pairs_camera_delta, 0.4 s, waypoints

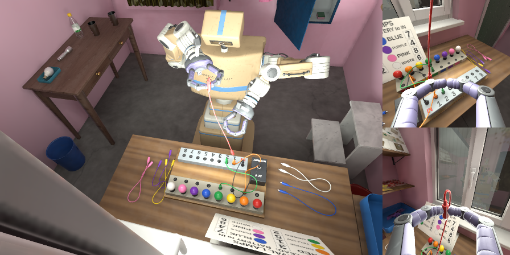R 56 -122 691, 28 79 -54, -96 28 -9, 5, tips 0 -13 129, 0 9 130. L 163 28 978, -52 85 11, -72 -51 47, 0, tips 0 8 130, 0 -5 130. Base. Camera 1048, -10 -60 -80

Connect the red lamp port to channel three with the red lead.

R: position x=-2 y=+3 z=+0 rotation rx=+0.3 ry=+0.1 rz=-0.2 grip=-5 thumb thumb_x=+0 thumb_y=+7 thumb_z=-4 index index_x=+0 index_y=-13 index_z=-9 | L: position x=-1 y=+2 z=+0 rotation rx=-0.1 ry=-0.1 rz=+0.1 grip=+1 thumb thumb_x=+0 thumb_y=-2 thumb_z=-1 index index_x=+0 index_y=+2 index_z=-1 | base forward=-15 left=+16 turn_left=+0.0
